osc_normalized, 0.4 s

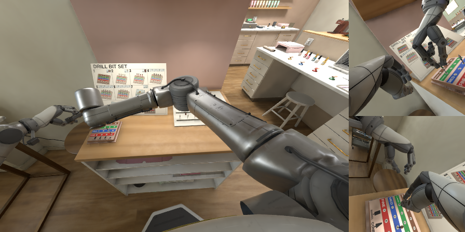R 624 279 66, 6 4 -100, 82 57 7, 0, tips 17 40 134, 18 59 136, 7 47 75, -11 45 66. L 669 382 76, 47 -33 -82, -67 47 -57, 15, tips 16 -35 134, 24 -66 136, 6 -66 135, -11 -67 131. Base. Head -14 45. Camera 134 -16 518, 68 -17 -71, -24 -97 0

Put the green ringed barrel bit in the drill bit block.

[-0.006, -0.009, -0.058, 0.000, 0.000, 0.000, 1.00, 0.000, 0.000, 0.000, 0.000, 0.000, 0.000, 0.000, 0.000, 0.000, 0.000, 0.000, 0.000, 0.000, 0.000, 0.000, 0.000, 0.000, 0.000, 0.72, 0.000, 0.000, 0.000, 0.000, 0.000, 0.000, 0.000, 0.000, 0.000, 0.000, 0.000, 0.000, 0.000, 0.000, 0.000, 0.000, 0.000]
